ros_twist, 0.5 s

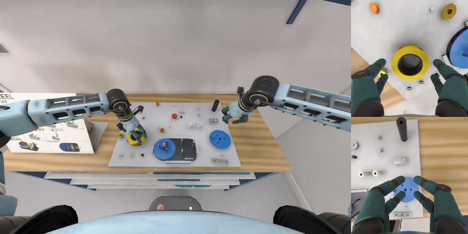R 464 -256 147, 29 -2 -96, -7 -100 0, 16, tips 19 -16 131, 19 16 131, -19 17 131, -19 -16 131. L 428 205 68, -1 0 -100, -57 -82 0, 93, tips 19 55 131, 19 -55 131, -19 -55 131, -19 55 131. Base. Head 0 52. Camera 129 0 579, 62 0 -78, 0 -100 0

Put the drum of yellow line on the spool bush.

right_twist: {linear: {x: 0.000, y: 0.000, z: 0.000}, angular: {x: 0.00, y: 0.00, z: 0.00}}
right_gripper: {position: 0.017}
right_thumb: {thumb_x: 0.000, thumb_y: 0.000, thumb_z: 0.000}
right_index: {index_x: 0.000, index_y: 0.000, index_z: 0.000}
right_middle: {middle_x: 0.000, middle_y: 0.000, middle_z: 0.000}
right_ring: {ring_x: 0.000, ring_y: 0.000, ring_z: 0.000}
left_twist: {linear: {x: 0.002, y: -0.002, z: -0.049}, angular: {x: 0.00, y: -0.01, z: -0.02}}
left_gripper: {position: 0.094}
left_thumb: {thumb_x: 0.000, thumb_y: 0.000, thumb_z: 0.000}
left_index: {index_x: 0.000, index_y: 0.000, index_z: 0.000}
left_middle: {middle_x: 0.000, middle_y: 0.000, middle_z: 0.000}
left_ring: {ring_x: 0.000, ring_y: 0.000, ring_z: 0.000}
cmd_vel: {linear: {x: 0.000, y: 0.000}, angular: {z: 0.000}}
head: {pan: 0.00, tilt: 0.00}
